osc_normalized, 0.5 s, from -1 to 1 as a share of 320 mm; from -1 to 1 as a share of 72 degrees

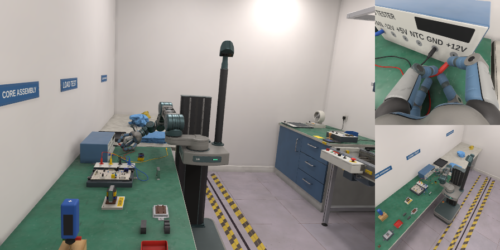R -250 -514 39, 39 -77 -50, -79 0 -62, 4, tips 0 -11 158, 44 0 157, 0 12 158, -32 0 157. Base. Camera 1808 -324 607, -97 14 -18, 13 99 6

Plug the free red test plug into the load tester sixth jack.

[0.006, -0.068, -0.031, 0.023, 0.000, 0.019, 1.00, 0.000, -0.007, 0.001, 0.000, 0.000, 0.000, 0.000, 0.000, 0.000, 0.000, 0.000, 0.000, 0.000, 0.000, 0.000]
